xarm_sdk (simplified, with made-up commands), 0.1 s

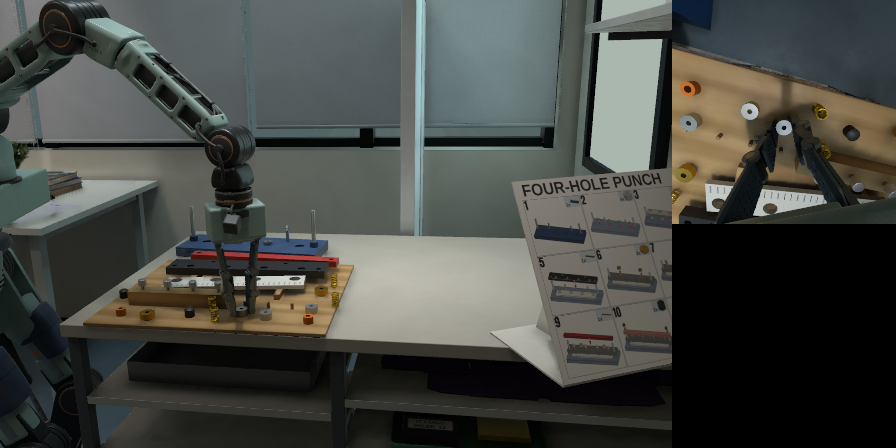R 579 -278 34, 0 1 -100, -96 -29 0, 21. Base. Camera 684 -1317 439, 6 97 -25, 100 -7 -2
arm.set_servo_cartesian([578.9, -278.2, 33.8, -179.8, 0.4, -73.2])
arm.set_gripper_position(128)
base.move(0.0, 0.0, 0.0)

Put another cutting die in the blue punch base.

arm.set_servo_cartesian([578.9, -278.2, 52.8, -179.8, 0.3, -73.2])
arm.set_gripper_position(0)
base.move(-0.1, -0.2, 0.0)
